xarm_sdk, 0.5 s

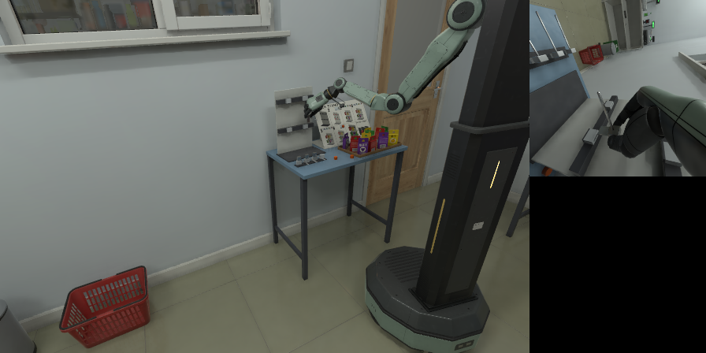R 691 400 245, 68 16 -71, -23 97 0, 7, tips 19 38 148, 21 73 150, 8 54 76, -14 51 68. Base. Camera -875 985 622, 89 -16 -43, -21 -98 -8
arm.set_servo_cartesian([690.7, 400.0, 244.7, 179.8, 44.7, -166.8])
arm.set_gripper_position(50)
arm.move_thumb(19.2, 37.8, 148.5)
arm.move_index(21.1, 73.3, 150.2)
arm.move_middle(8.1, 53.8, 76.3)
arm.move_ring(-13.7, 50.9, 68.2)
base.move(0.0, 0.0, 0.0)

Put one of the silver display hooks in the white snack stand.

arm.set_servo_cartesian([724.2, 407.1, 233.5, 180.3, 44.9, -166.4])
arm.set_gripper_position(0)
arm.move_thumb(20.5, 51.2, 144.7)
arm.move_index(23.1, 60.4, 146.2)
arm.move_middle(8.1, 53.8, 76.2)
arm.move_ring(-13.7, 50.8, 69.0)
